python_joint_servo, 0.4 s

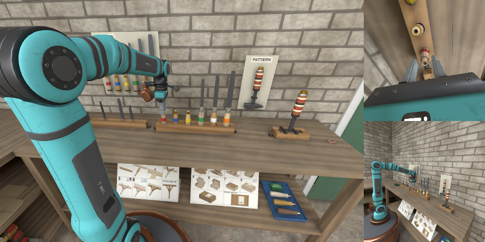R joints 33 -6 112 0 74 -99, 502 -285 120, 0 0 -100, -92 40 0, 37. Camera -296 -140 507, 83 -26 -49, -31 -95 -1
arm.servo_j([0.572, -0.102, 1.959, -0.002, 1.285, -1.730])
arm.gripper.move(0.037)

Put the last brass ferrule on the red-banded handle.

arm.servo_j([0.478, -0.154, 1.958, -0.002, 1.337, -1.635])
